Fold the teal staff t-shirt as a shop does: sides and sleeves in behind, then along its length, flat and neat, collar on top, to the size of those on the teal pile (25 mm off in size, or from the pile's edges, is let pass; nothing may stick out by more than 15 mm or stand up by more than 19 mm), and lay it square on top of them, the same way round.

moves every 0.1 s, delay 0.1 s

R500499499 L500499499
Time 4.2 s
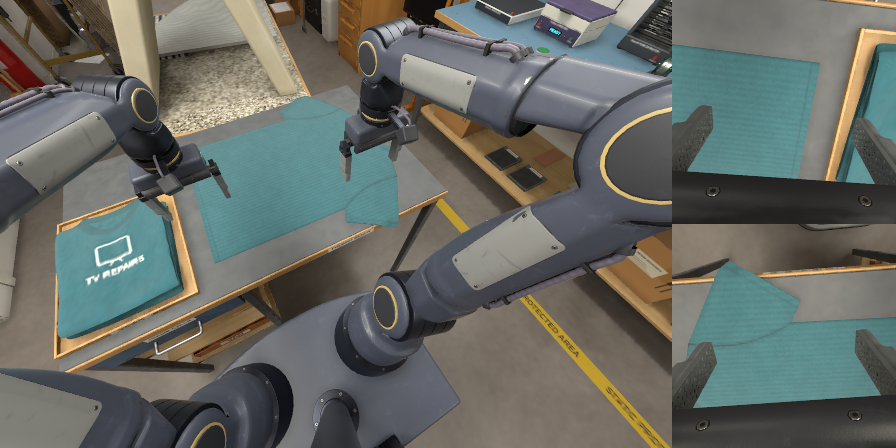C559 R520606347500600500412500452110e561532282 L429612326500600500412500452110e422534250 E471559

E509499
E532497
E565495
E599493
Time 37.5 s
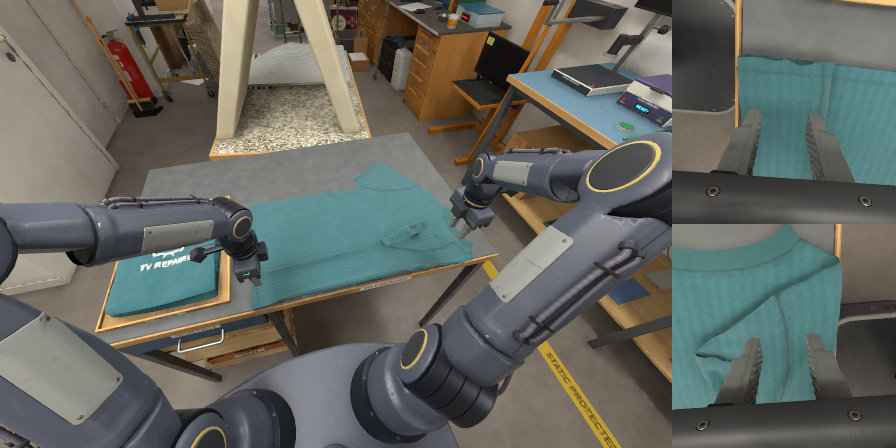C552 R589651360500600500526500403035e583547296 L450651325500600500475500597035e419542273 E485552

R493487516 L495487513
R495491510 L496491508
R497495505 L498496504
hold
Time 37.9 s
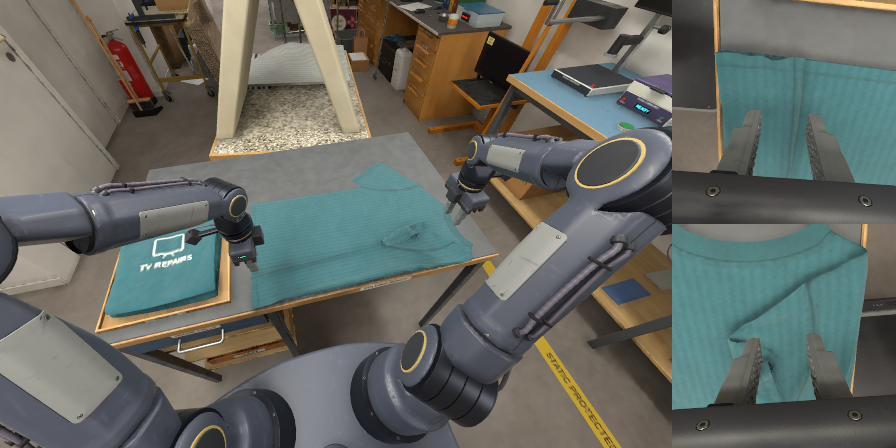C552 R586646368500600500526500403035e582548299 L448646331500600500475500597035e419543273 E485552

hold
hold
R499500498500502500503
R497501497500505500500
R495502497500508500500
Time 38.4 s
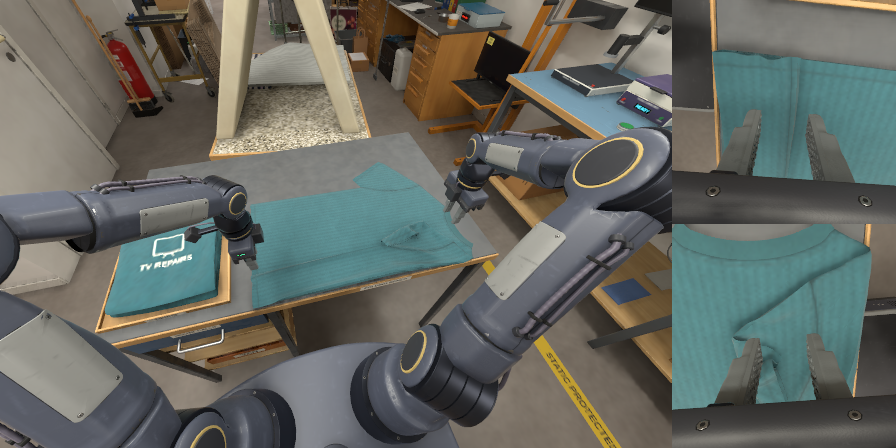C552 R585645368500600500525500403035e582548300 L448645332500600500475500597035e419543274 E485552

R494503496500510500505
R493505495500512500500
R492506495501515500503
R491506494501517500500
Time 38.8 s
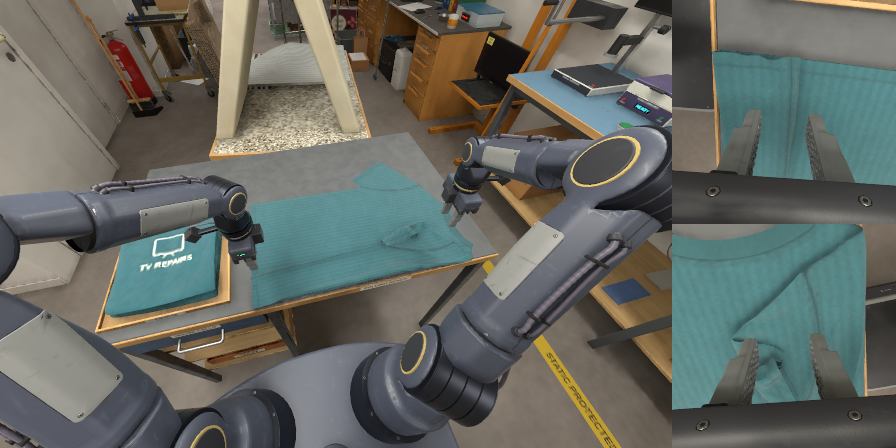C552 R583647367500600499510499401040e581548300 L448645332500600500475500597035e419543274 E485552

R490507494500518500500
R490507494500518500500
R490507495500518500504
R490507494500518500500
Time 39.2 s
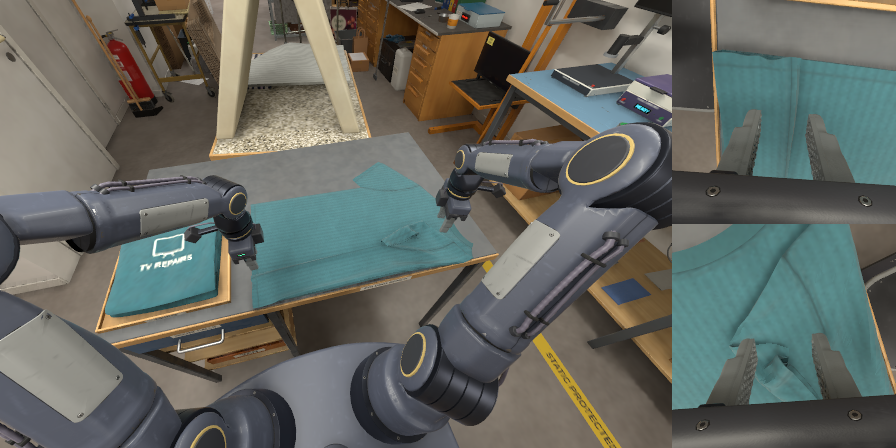C552 R579651365500600500484500401043e580547300 L448645332500600500475500597035e419543274 E485552

R490507494500518500503
R490507493500518500500
R490507494500519500500
R490507494500518500500
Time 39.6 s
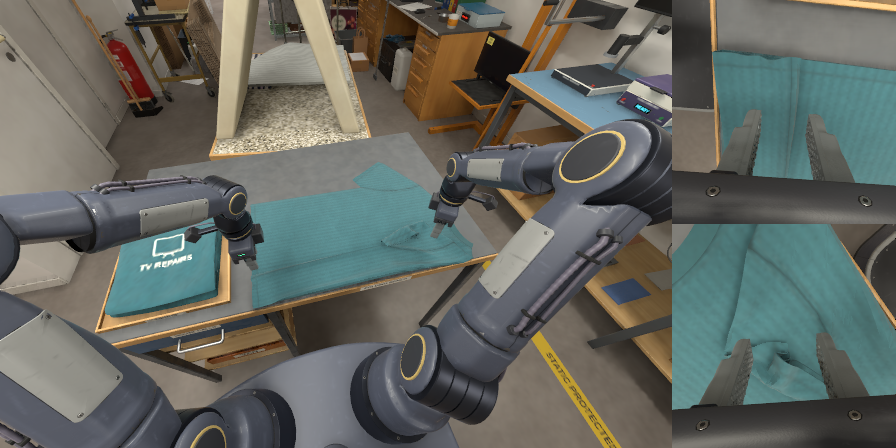C552 R575654363500600500458500409050e578547301 L448645332500600500475500597035e419543274 E485552

R490507494500518500504
R490507494500518500500
R490507494500518500503
R490508493500518500500
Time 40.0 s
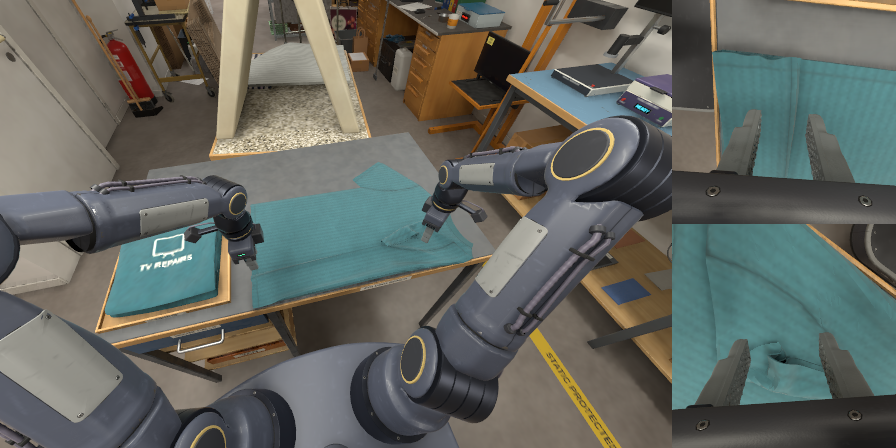C552 R571657361500600500435500424054e576547302 L448645332500600500475500597035e419543274 E485552

R490507494500518500500
R490507494500518500500
R490507495500518500504
R491506495500517500500
